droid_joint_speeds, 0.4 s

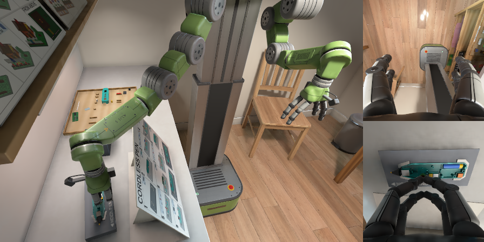R joints 50 35 16 33 149 100 -88, 433 -616 66, 0 1 -100, -99 -13 0, 0, tips 19 -7 146, 18 7 146, -18 6 146, -18 -5 146. L joints -5 -59 91 84 111 158 -154, 348 172 253, 0 0 -100, 0 -100 0, 126, tips 18 74 147, 18 -74 147, -18 -74 147, -18 74 147. Torso joints 824. Base. Camera 862 -476 734, -75 21 -63, 23 97 5

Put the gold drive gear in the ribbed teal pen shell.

[0.00, 0.07, -0.11, -0.06, 0.05, -0.12, 0.05, 1.00, 0.000, 0.000, 0.000, 0.000, 0.000, 0.000, 0.000, 0.000, 0.000, 0.000, 0.000, 0.000, 0.00, 0.00, 0.00, 0.00, 0.00, 0.00, 0.00, 0.00, 0.000, 0.000, 0.000, 0.000, 0.000, 0.000, 0.000, 0.000, 0.000, 0.000, 0.000, 0.000, 0.000, 0.000, 0.000, 0.000]
